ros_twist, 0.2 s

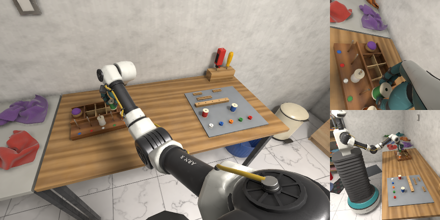R 678 -197 940, 0 0 -100, 92 40 1, 25, tips 15 25 124, 23 64 126, 6 65 125, -10 43 56, -22 42 51. Base. Head -37 43. Camera 77 -53 1452, 56 -44 -70, -60 -80 2

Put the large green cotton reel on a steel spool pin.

twist: {linear: {x: -0.016, y: 0.043, z: -0.011}, angular: {x: 0.00, y: 0.00, z: 0.00}}
gripper: {position: 0.009}
thumb: {thumb_x: 0.000, thumb_y: 0.000, thumb_z: 0.000}
index: {index_x: 0.000, index_y: 0.000, index_z: 0.000}
middle: {middle_x: 0.000, middle_y: 0.000, middle_z: 0.000}
ring: {ring_x: 0.000, ring_y: 0.000, ring_z: 0.000}
little: {little_x: 0.000, little_y: 0.000, little_z: 0.000}
cmd_vel: {linear: {x: 0.000, y: 0.000}, angular: {z: 0.00}}
head: {pan: 0.00, tilt: 0.00}
